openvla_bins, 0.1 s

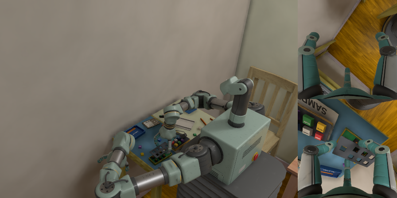R 90 265 1661, -11 81 58, -71 34 -61, 63, tips 0 -39 146, 35 20 147, -35 20 146. L -181 354 1445, -31 71 63, 88 -4 48, 142, tips 0 82 147, 71 -41 147, -71 -41 147. Base. Camera 1211, 2 -83 -56

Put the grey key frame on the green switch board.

127 133 131 126 132 127 86 128 128 128 128 128 128 128 128 128 128 128 128 128 128 128 255 128 128 128 128 128 128 128 128 128 128 128 128
